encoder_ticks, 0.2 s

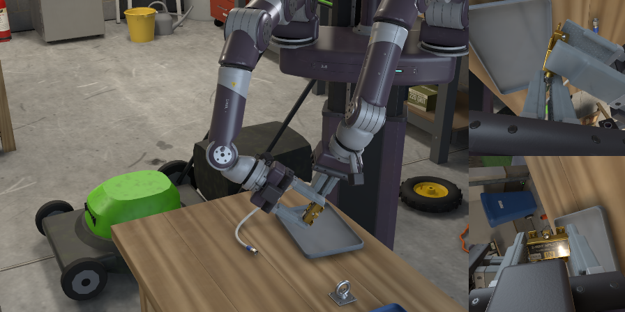R joints 9 81 5 67 -115 -67 111, 522 -73 105, -3 85 -53, 17 -52 -84, 54. L joints -20 58 17 72 -137 -40 -1, 472 -67 124, -14 -41 -90, 28 -89 36, 10. Torso joints 846. Camera 1724 68 818, -87 -22 -43, -24 97 -2
2149,2970,2105,2807,741,1291,3308,54,1817,2713,2243,2873,492,1598,2041,10,846

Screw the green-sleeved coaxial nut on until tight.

2149,2967,2109,2811,749,1295,3299,44,1804,2728,2220,2865,425,1588,2127,25,846
